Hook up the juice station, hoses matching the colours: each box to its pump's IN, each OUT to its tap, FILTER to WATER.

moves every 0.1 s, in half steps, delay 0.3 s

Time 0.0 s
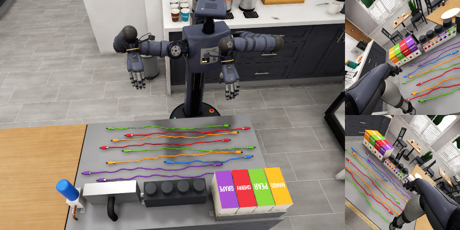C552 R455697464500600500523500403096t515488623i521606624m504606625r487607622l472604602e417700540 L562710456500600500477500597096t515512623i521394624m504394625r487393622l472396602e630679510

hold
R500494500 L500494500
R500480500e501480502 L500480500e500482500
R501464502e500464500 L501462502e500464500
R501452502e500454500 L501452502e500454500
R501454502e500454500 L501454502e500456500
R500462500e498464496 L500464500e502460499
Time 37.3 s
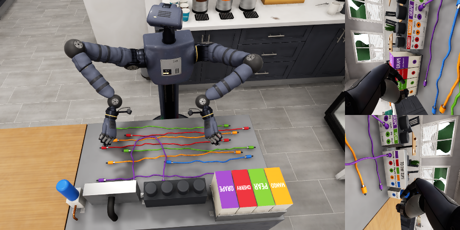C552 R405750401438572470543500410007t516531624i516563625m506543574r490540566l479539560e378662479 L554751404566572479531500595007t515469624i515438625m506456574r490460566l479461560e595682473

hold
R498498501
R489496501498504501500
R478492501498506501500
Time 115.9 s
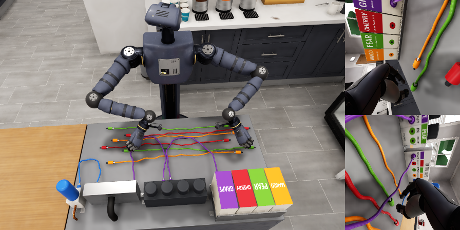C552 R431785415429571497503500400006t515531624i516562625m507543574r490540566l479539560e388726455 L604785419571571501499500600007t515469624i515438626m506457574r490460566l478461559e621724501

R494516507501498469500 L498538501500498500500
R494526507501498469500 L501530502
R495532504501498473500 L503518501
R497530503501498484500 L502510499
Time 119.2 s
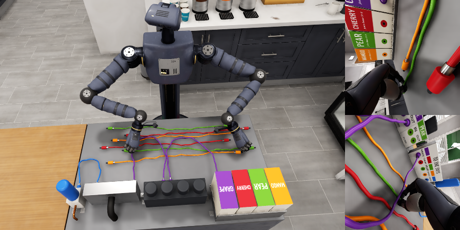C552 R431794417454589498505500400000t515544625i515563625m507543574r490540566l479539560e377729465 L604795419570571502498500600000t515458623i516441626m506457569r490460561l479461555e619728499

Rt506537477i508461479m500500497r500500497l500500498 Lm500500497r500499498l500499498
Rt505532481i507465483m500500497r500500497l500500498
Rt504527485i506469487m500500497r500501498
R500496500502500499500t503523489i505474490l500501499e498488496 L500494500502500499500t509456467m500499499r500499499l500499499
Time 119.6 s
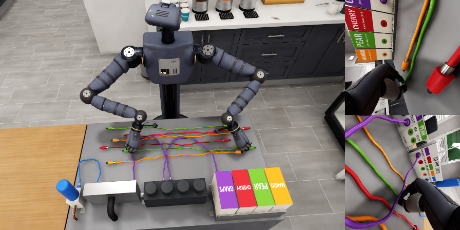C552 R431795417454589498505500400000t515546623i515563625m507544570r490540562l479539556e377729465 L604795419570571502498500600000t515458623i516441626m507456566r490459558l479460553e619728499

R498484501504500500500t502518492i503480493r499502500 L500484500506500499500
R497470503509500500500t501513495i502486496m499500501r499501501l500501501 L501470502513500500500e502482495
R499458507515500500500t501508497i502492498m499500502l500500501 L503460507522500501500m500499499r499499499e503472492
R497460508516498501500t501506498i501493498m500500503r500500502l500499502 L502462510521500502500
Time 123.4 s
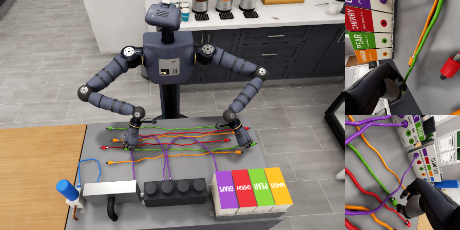C552 R431785418454588507506511401006t515531624i515562625m507543574r490540566l478539559e376723464 L605787421571570512498485599000t515455622i515439626m507455562r489457556l478458551e620723498

R505530497490508531500
R504538500490508527500
R503532501492506517500
R500522500
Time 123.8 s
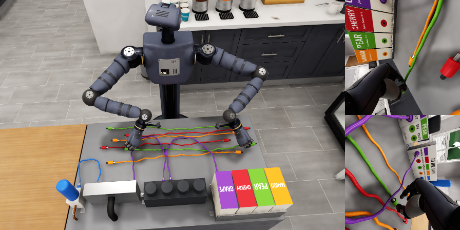C552 R431788418439579505499506400006t515531624i515562625m507543574r490540566l478539559e385726457 L605787421571570512498485599000t515455622i515439626m507455562r489457556l478458551e620723498

R498512501499500503500
hold
hold
hold
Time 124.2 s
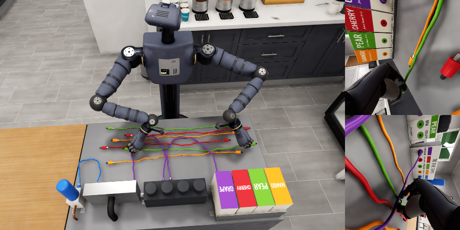C552 R432794418430571504494500400006t515531624i515562625m507543574r490540566l478539559e392731454 L605787421571570512498485599000t515455622i515439626m507455562r489457556l478458551e620723498

Rt500504500i501496500
R498502501
Rt500504500i501495500
Rt500504500i501495500
Rt500504500i501495500
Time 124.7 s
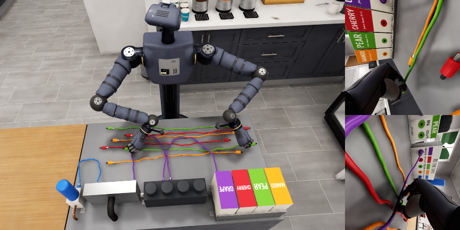C552 R432795418429571504495500400004t515533624i516562625m507543574r490540566l478539559e393732454 L605787421571570512498485599000t515455622i515439626m507455562r489457556l478458551e620723498

Rt500504500i501494500
Rt500501500i500496499
Rt502522492i504476490m500500498r500500498l501500499
Rt505540477i509458474m500500497r500500497l501500497
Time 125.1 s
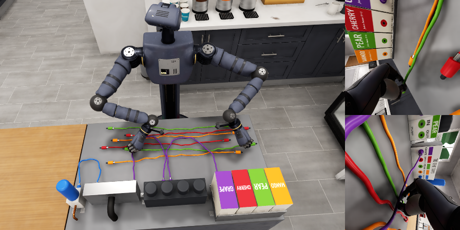C552 R431795418429571504495500400000t515537625i516559626m506543574r490540566l478539559e393732454 L605787421571570512498485599000t515455622i515439626m507455562r489457556l478458551e620723498

Rt509550464i513450461m500500497r500500497
Rt508549464m500500497r500500497l500500497
Rm500500497r500500497
Rt508547465m500500497r500500497l500500498
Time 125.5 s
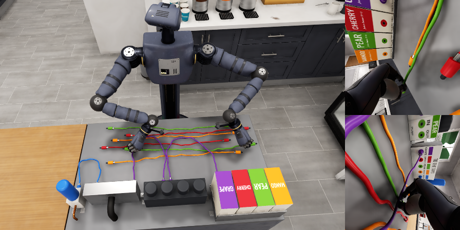C552 R431795418429571504495500400000t516539624i516557626m507544572r490540564l479540557e393732454 L605787421571570512498485599000t515455622i515439626m507455562r489457556l478458551e620723498

Rm500500497r500500497l501501498
R499498498502500499500t508546466m500500497l501501498 L500496500503500501500
R499490498508500498500m500500497r500501497l500501498 L500490500504500500500
R499482498515500500500m500500497l500500498 L500484500506500499500
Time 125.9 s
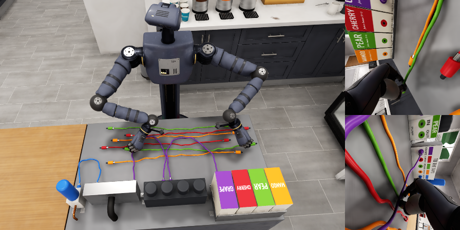C552 R431795418429571504495500400000t516542623i516559626m507544569r490540560l479540555e392732454 L605787421571570512498486599000t515455622i515439626m507455562r489457556l478458551e620723498

R499474498522500499500t506541472i511452468m500500497l500500498 L498480501509500500500
R499476498519500498500t505535479i509458475m500500497r500501498l500501498 L499480503509500500500
R500486500511500499500t503529485i507464482m500500497r500501498l500501498
Rt503523489i506470487m500501498
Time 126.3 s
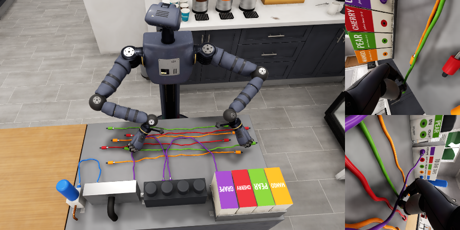C552 R431792418430570509495508400000t516542623i516559626m507544565r490541557l479541552e392730454 L605784421571569514498482598000t515455622i515439626m507455562r489457556l478458551e620722498

Rr499501499l500501500
hold
hold
hold
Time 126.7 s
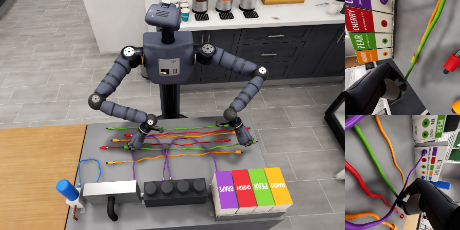C552 R431790418430570514495515401000t516540624i516558626m507545561r490542555l478542550e391728454 L605782422570569516498479598000t515455622i515439626m507455562r489457556l478458551e620721497

L503500501
hold
hold
R498500501
hold
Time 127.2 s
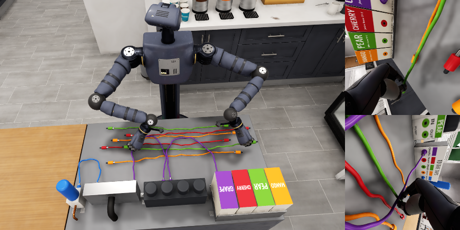C552 R431790418430570514495515401000t516539624i516557626m507545561r490542555l478542550e391728454 L605782422570569516498479598000t515455622i515439626m507455562r489457556l478458551e620721497

R498498501502500499500t502525489i505473487m500500501r500501501 L501498502t508459470i513554461
R497486503515498500500t502524490i505474488 L501490506507500501500t507461473i512553465
R497472508530498499500t502523490i505475489e496474495 L501482511513500500500t507462474i512551466
R497468512539496498500t502524489i505473487l500499500e498454490 L499482518515502500500t507463476i512551468
R496470520539494498500t503528487i506469485e501444488 L498488525515502500500t506464477i511550469
R496474528538492500500t504532484i507466482e499438489 L501494535516504501500t506465477
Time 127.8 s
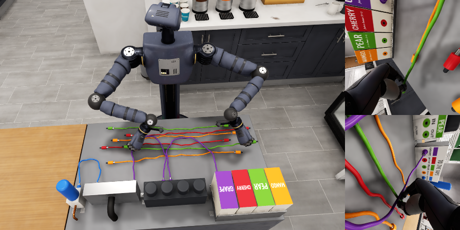C552 R431789418430569517495519402000t516539624i516557626m507545562r490543556l478543550e391728454 L605782422570569518498477597000t515455622i515439626m507455562r489457556l478458551e620721497

R496476535538490500500t504535481i508463479e502438490 L500498544515504500500i511549470
R497482541536486501500t505539478i509460475e505446496 L498500554515506500500e513490527
R498484549536484501500t506542474i510457471e501458497 L497498561515508500500t506466478
R497490565534482502500 L496496577513508499500i511549471
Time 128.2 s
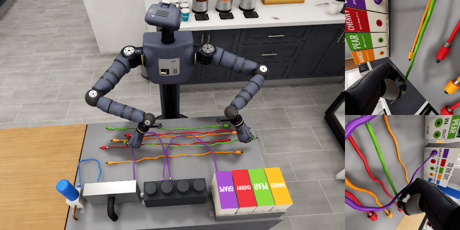C552 R431783423429563532500545411000t516539624i516557626m507545562r490543556l478542551e391717451 L605779427571567524500466594000t515456622i515438626m507455562r489457556l478458551e621719499

R496496577532482503500i510457472 L494498593513506499500
R494496587526486503500t506541475 L495496604511504499500
R495492588520492504500 L496492605511500499500
R498480580511490504500 L494482597508502498500
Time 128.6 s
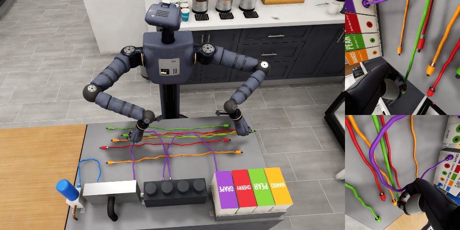C552 R430779433424553539508566426000t516540624i516557626m507545562r490543556l478542551e391708451 L604779440572564527505457590000t515456622i515438626m507455562r489457556l478458551e624717506

R501470564502486504500e518430492 L494470578505508496500
R504470522494478505500e533420485 L496470530500518491500
R510474480488470508500 L498478481499526487500
R517484450488466508500t505538478i509459475 L498486448496530486500
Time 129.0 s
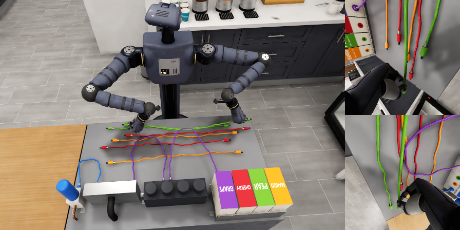C552 R429776451420545539513577437000t516540624i516557626m507545562r490543556l478542551e389710452 L602776462573561529507450587000t515455622i515438627m507455562r489457556l478458551e627713519

R516492435487466506500t503531484i507466482m500501499r500501499l500501500 L496492434494530487500
R516494429485466505500t502524489i505473487r500501498l500501499 L495494427495532489500
R517494428484464503500t502522491i505475489 L496496425493532490500
R521496426485464500500t503527488i506471486m500500501r500499500l501500500 L498498424492534493500
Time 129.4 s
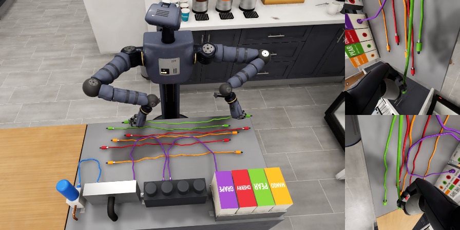C552 R431771449412543518522573436000t516540624i516557626m507545562r490543556l478542551e396698449 L602771461582555515518451585000t515455622i515438627m507455562r489457556l478458550e627712522

R525498425486464498500t503531485i507467483 L497500422494534496500
R527500421486464493500t504535481i508464479 L495500418494536501500
R529502420487464491500t505538478i509460476 L493500417495536503500
R531502424486466489500t506541475i510457472 L493502422495534503500
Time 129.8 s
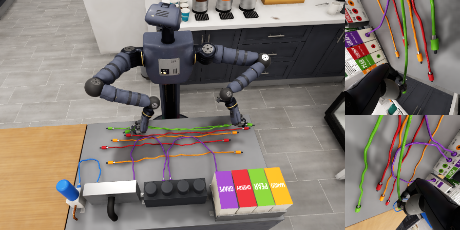C552 R435770433410542491537567436000t516539624i516557626m507546561r490544555l477543550e399696448 L602770444587549493534452581000t515455622i515438627m507455562r489457556l478458550e626714516

R534502427487466486500 L491502423494534505500e497498484
R540502429489464485500 L492502425494536505500e498494486
R541500432489464485500 L491500427494536505500
R542500439491466484500 L488502435495534509500
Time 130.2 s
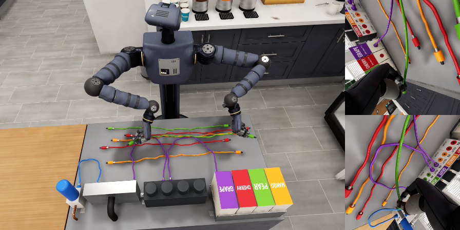C552 R442770415418544464557558441000t516540624i516557626m507546562r490543555l478542550e398695448 L600770425582549470554455572000t515455622i515438627m507455562r489457556l478458550e626715513

R542500443492464484500 L488502441499534512500
R539500451495464485500 L490500450503534512500
R535500462500464485500 L491498458504534514500
R531500468505464482500 L492498464507534515500
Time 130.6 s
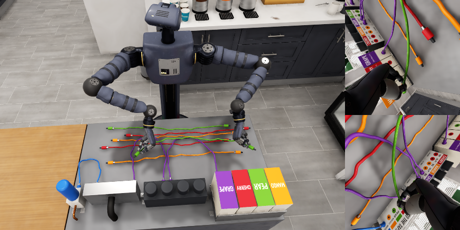C552 R451771399434548442575547454000t516540624i516557626m507546562r490543555l478542550e396696449 L598771409569551448572460557000t515455622i515438627m507455562r489457556l478458550e625715510

R532500470511466482500e484490509 L492498468509534516500
R533502471518470483500e503480501 L490500469512532516500
R537506470520474482500e520470495 L491506467513528518500
R533514467522480481500e530478488 L492514464515524522500
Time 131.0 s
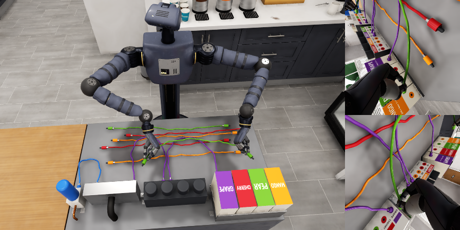C552 R460771390457553427589538476000t516540624i516557626m507546562r490543555l478542550e392698451 L595771399549558435587467536000t515455622i515438627m507455562r489457556l478458550e624714506

R528520465523484483500e536490483 L492522464516518526500
R520528462521490484500e532508483 L495530460514514526500
R511540457516494486500t505537479i509460476e521544484 L499542459513510523500
R507538462508496490500t503530485i507467483m500500499r500501499e508562488 L499538461508504518500
